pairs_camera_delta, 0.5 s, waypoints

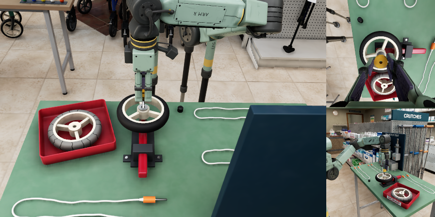R -55 -50 806, -5 73 68, 4 68 -73, 33. Camera 670, 6 -73 -68

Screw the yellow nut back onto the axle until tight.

position x=-1 y=+7 z=+5 rotation rx=+0.1 ry=-0.7 rz=-0.6 grip=-4
